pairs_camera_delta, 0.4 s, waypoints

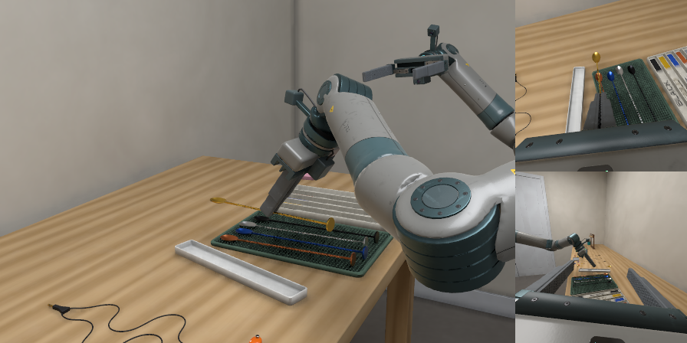R 321 -233 1296, -71 28 -65, -69 -8 72, 128. L 23 66 996, -44 69 58, 62 -24 75, 2. Camera 445, -3 -96 -28

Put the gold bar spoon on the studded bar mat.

R: position x=+0 y=+0 z=+0 rotation rx=+0.1 ry=+0.0 rz=+0.0 | L: position x=+104 y=-27 z=+119 rotation rx=-0.7 ry=-7.9 rz=-2.3 grip=-2
